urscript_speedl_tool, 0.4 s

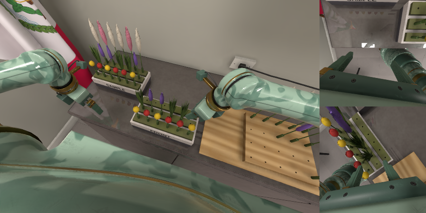R 130 423 228, -24 94 24, 69 -1 72, 58. L -284 436 264, 3 100 6, 85 0 -53, 110. Base. Camera 639, 0 86 50, 100 0 0

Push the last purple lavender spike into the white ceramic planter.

speedl(in_tool([-0.131, 0.063, -0.032, -0.24, 0.00, 0.66]), a=5) # right
rq_move(120) # right
speedl(in_tool([0.000, 0.000, 0.000, 0.00, 0.00, 0.00]), a=5) # left
rq_move(0) # left
set_base([0.000, 0.000, 0.000])
